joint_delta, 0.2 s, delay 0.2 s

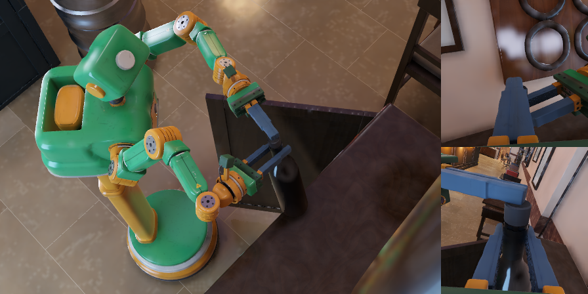R joints 145 -4 113 76 114 104 -104, 468 -203 1459, 72 67 -17, 69 -68 24, 27. L joints 123 3 -91 68 -131 7 67, 451 -193 1513, 48 -86 18, -86 -50 -6, 0. Torso joints 936. Camera 423 -767 2712, -7 41 -91, 100 -1 -8

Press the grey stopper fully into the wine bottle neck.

R500503501486500499514473 L563489412484582461515501
